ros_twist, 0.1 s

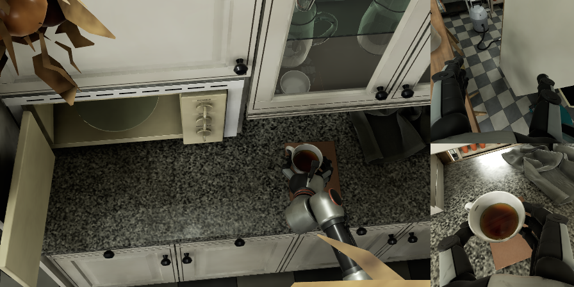R 619 -558 90, 79 -25 -56, -31 -95 0, 75, tips 0 -54 145, 23 39 146, 0 38 146, -23 28 147. L 576 529 344, 68 -39 -62, -49 -87 1, 126, tips 0 76 145, 23 -74 147, 0 -74 147, -23 -74 147. Camera -11 -200 1851, 37 -6 -93, -9 -100 2

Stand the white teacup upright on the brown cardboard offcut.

right_twist: {linear: {x: 0.008, y: -0.076, z: -0.102}, angular: {x: -0.02, y: 0.01, z: -0.09}}
right_gripper: {position: 0.060}
right_thumb: {thumb_x: 0.000, thumb_y: 0.000, thumb_z: 0.000}
right_index: {index_x: 0.000, index_y: 0.000, index_z: 0.000}
right_middle: {middle_x: 0.000, middle_y: 0.000, middle_z: 0.000}
right_ring: {ring_x: 0.000, ring_y: 0.000, ring_z: 0.000}
left_twist: {linear: {x: 0.000, y: 0.000, z: 0.000}, angular: {x: 0.00, y: 0.00, z: 0.00}}
left_gripper: {position: 0.126}
left_thumb: {thumb_x: 0.000, thumb_y: 0.000, thumb_z: 0.000}
left_index: {index_x: 0.000, index_y: 0.000, index_z: 0.000}
left_middle: {middle_x: 0.000, middle_y: 0.000, middle_z: 0.000}
left_ring: {ring_x: 0.000, ring_y: 0.000, ring_z: 0.000}
